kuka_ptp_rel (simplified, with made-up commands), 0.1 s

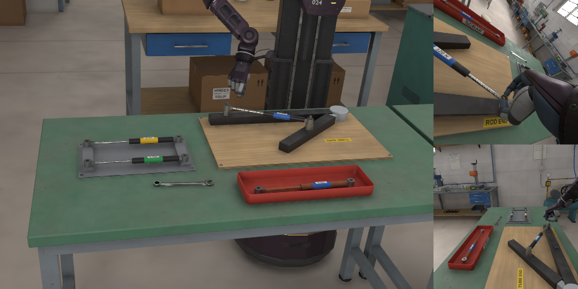R joints 82 74 -123 117 -158 54 -81, 423 -330 98, 0 0 -100, 93 -37 0, 3, tips 15 27 90, 15 49 91, 5 38 53, -8 35 47, -18 35 43. Torso joints 808. Base. Camera 2119 -576 843, -87 9 -48, 7 100 6

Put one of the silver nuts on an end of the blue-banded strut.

PTP_REL {A1 -2.61, A2 1.75, A3 3.45, A4 -2.96, A5 3.43, A6 -5.82, A7 -8.82}
GRIP(0.5)
